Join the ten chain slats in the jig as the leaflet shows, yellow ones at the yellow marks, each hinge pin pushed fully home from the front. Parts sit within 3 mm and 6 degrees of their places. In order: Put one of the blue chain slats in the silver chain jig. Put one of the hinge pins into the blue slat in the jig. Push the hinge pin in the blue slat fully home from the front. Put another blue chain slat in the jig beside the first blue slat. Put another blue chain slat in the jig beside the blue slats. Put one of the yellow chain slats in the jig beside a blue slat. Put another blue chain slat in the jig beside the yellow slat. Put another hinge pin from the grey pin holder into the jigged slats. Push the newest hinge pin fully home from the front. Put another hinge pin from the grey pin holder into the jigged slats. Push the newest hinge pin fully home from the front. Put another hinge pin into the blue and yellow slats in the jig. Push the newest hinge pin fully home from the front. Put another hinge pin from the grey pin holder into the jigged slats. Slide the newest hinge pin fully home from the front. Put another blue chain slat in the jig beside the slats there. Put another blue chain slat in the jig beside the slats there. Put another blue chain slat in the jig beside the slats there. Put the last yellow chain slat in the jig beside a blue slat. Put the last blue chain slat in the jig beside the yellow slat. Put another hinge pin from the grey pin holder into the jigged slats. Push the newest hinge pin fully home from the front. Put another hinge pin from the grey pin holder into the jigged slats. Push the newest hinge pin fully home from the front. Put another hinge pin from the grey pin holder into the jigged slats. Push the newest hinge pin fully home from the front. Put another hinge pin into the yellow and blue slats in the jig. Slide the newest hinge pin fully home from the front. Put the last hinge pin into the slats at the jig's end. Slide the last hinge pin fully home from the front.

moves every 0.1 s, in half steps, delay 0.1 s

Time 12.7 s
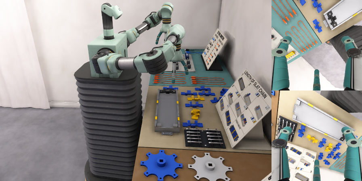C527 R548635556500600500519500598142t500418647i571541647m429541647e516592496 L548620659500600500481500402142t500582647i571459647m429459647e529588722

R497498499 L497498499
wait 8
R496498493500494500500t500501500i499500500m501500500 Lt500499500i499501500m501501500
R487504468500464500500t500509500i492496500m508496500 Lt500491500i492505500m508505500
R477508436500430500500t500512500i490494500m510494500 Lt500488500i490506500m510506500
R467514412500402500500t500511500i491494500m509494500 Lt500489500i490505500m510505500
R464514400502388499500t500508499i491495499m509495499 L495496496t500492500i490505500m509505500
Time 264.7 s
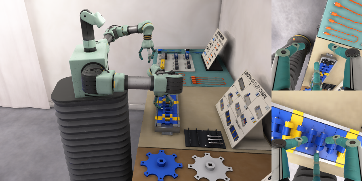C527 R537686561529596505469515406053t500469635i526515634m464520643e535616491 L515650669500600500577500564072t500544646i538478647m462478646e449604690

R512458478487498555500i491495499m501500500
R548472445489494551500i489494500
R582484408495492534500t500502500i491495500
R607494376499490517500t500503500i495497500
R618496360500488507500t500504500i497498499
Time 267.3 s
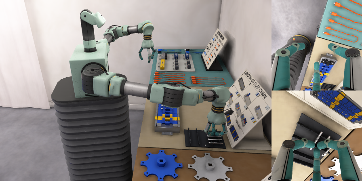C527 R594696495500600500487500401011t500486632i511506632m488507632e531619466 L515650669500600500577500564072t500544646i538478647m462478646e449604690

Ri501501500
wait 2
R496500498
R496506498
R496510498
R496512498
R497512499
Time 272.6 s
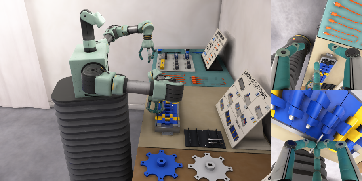C527 R521693550500600500487500401003t500489633i507505633m493505633e534622482 L515650669500600500577500564072t500544646i538478647m462478646e449604690

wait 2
R501498497
R503498498
R506498499
R506498499
R506498499
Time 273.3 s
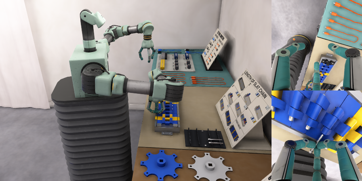C527 R522693550500600500487500401003t500489633i507505633m493505633e534622482 L515650669500600500577500564072t500544646i538478647m462478646e449604690

hold
R505498497
R505498497
R507498496
R508498498
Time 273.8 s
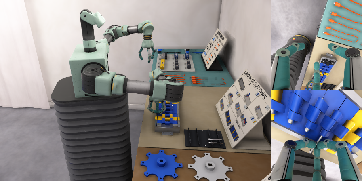C527 R523693550500600500487500401003t500489633i507505633m493505633e534622481 L515650669500600500577500564072t500544646i538478647m462478646e449604690

R510498496
R511498495
R511498495
R511498495
R512498497
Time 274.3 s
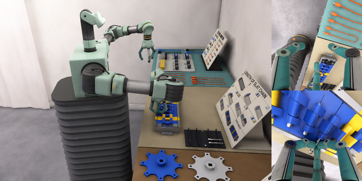C527 R526693549500600500487500401003t500489633i507505633m493505633e534622481 L515650669500600500577500564072t500544646i538478647m462478646e449604690

R512498497
R510498496
hold
R502498496
hold
